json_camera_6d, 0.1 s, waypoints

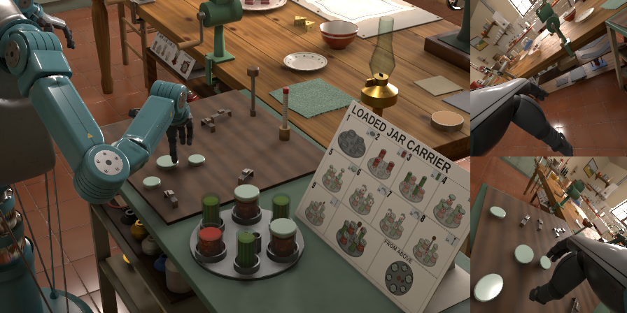R -136 -19 1849, 2 86 51, 23 -50 83, 72, tips 15 3 124, 21 91 126, 4 90 125. L -538 -319 2268, 1 85 52, -55 44 -71, 96, tips 15 12 123, 21 -106 124, 4 -106 125. Base. Camera 1036, -1 -85 -52
{"right": {"position": [-0.136, -0.019, 1.849], "rotation": [-0.974, -0.102, 0.201, 0.225, -0.504, 0.834], "gripper": 0.072, "thumb": [0.015, 0.003, 0.124], "index": [0.021, 0.091, 0.126], "middle": [0.004, 0.090, 0.125]}, "left": {"position": [-0.538, -0.319, 2.268], "rotation": [0.833, 0.278, -0.478, -0.553, 0.439, -0.709], "gripper": 0.096, "thumb": [0.015, 0.012, 0.123], "index": [0.021, -0.106, 0.124], "middle": [0.004, -0.106, 0.125]}, "base": [0.000, 0.000, 0.000]}

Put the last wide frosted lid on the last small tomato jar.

{"right": {"position": [-0.165, -0.027, 1.889], "rotation": [-0.996, -0.038, 0.079, 0.088, -0.513, 0.854], "gripper": 0.072, "thumb": [0.015, 0.003, 0.124], "index": [0.021, 0.091, 0.125], "middle": [0.004, 0.091, 0.125]}, "left": {"position": [-0.539, -0.319, 2.268], "rotation": [0.832, 0.279, -0.480, -0.555, 0.435, -0.709], "gripper": 0.096, "thumb": [0.015, 0.012, 0.123], "index": [0.021, -0.106, 0.124], "middle": [0.004, -0.106, 0.125]}, "base": [0.000, -0.001, -0.001]}
